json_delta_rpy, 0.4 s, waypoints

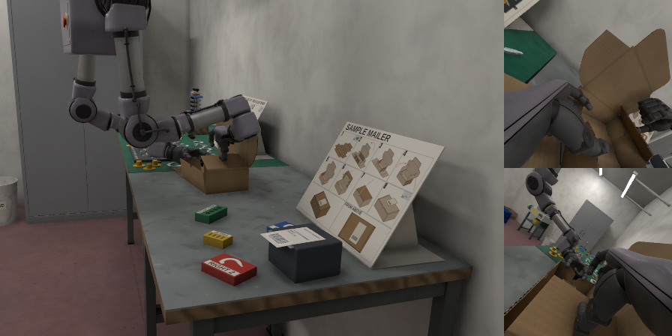R 372 -45 124, 0 51 -86, 0 86 51, 33, tips 16 14 111, 24 79 112, 5 44 74, -11 41 66, -27 38 59. L 366 106 69, 2 -99 -10, -100 -3 9, 42, tips 22 -4 125, 23 -79 126, 5 -44 72, -11 -41 64, -27 -38 58. Base. Camera -214 -1432 420, 45 86 -23, 89 -46 3

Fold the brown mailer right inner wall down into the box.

{"right": {"position": {"x": -2.7, "y": -50.0, "z": 26.8}, "rotation": {"roll": -0.2, "pitch": 0.1, "yaw": 0.0}, "grip": 0.35, "thumb": {"thumb_x": -0.3, "thumb_y": -0.5, "thumb_z": -0.1}, "index": {"index_x": 0.1, "index_y": 0.1, "index_z": 0.0}, "middle": {"middle_x": 0.0, "middle_y": 0.2, "middle_z": -0.3}, "ring": {"ring_x": -0.1, "ring_y": 0.0, "ring_z": 0.1}, "little": {"little_x": -0.1, "little_y": -0.1, "little_z": -0.1}}, "left": {"position": {"x": 0.1, "y": 2.0, "z": -7.5}, "rotation": {"roll": 0.1, "pitch": 0.4, "yaw": 0.4}, "grip": 0.45, "thumb": {"thumb_x": -7.0, "thumb_y": -3.3, "thumb_z": 0.1}, "index": {"index_x": 1.0, "index_y": -8.0, "index_z": 0.0}, "middle": {"middle_x": 0.0, "middle_y": 0.0, "middle_z": -1.7}, "ring": {"ring_x": 0.0, "ring_y": 0.0, "ring_z": -2.2}, "little": {"little_x": 0.0, "little_y": 0.0, "little_z": -1.0}}, "base": {"forward": 0.3, "left": -0.3, "turn_left": 0.0}}
